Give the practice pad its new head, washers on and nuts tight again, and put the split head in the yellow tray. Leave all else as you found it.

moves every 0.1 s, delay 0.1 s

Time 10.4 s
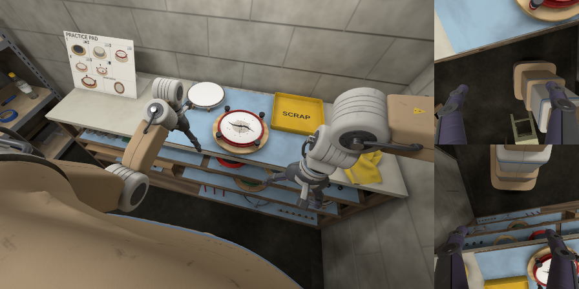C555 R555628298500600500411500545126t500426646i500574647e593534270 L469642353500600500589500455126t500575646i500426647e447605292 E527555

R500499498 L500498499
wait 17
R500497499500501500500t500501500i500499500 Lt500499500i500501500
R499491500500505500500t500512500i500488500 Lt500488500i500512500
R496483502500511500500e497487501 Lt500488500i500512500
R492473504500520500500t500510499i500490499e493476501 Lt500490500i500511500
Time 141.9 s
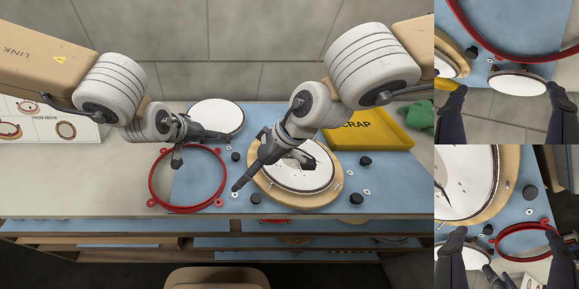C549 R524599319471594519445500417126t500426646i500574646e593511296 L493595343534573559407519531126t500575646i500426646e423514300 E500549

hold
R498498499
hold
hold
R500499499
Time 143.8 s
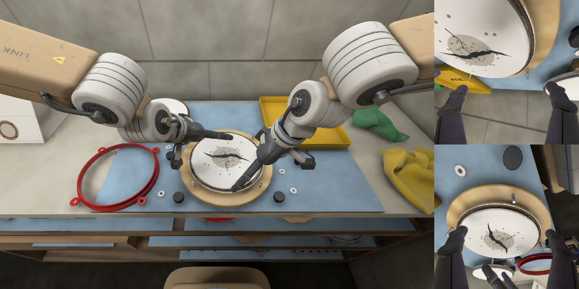C549 R523599319471594518446499416126t500426646i500574646e589511296 L493595343534573559407519531126t500575646i500426646e419514301 E500549

B500488500
hold
hold
hold
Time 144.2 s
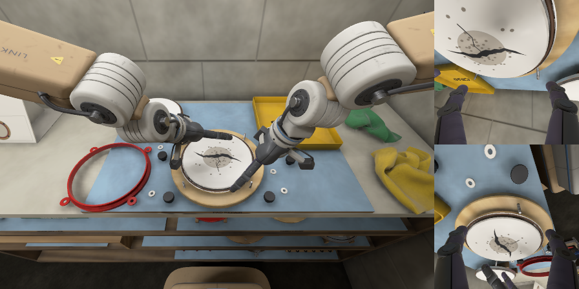C549 R523599319471594518446500416126t500426646i500574646e592511296 L493595343534573559407519531126t500575646i500426646e422514300 E500549

hold
hold
hold
hold
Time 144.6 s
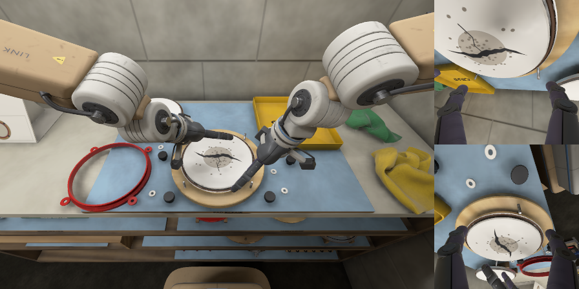C549 R523599319471594518446500416126t500426646i500574646e592511296 L493595343534573559407519531126t500575646i500426646e423514300 E500549

R501506500 L500506500
R502514502 L501515501
R502519501 L501520501
R501520500 L500519500
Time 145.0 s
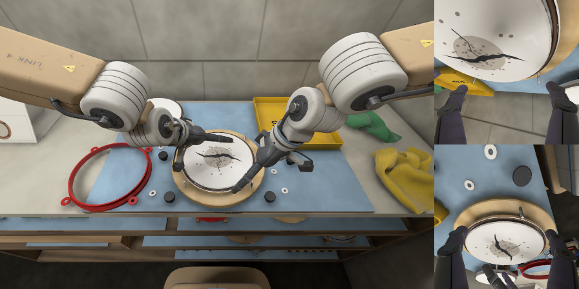C549 R524603320471594518446500416126t500426646i500574646e593513297 L494600344534573559407519531126t500575646i500426646e423517302 E500549

R500516499 L500515499
R500510498 L500510499
R500504498 L500504499
hold
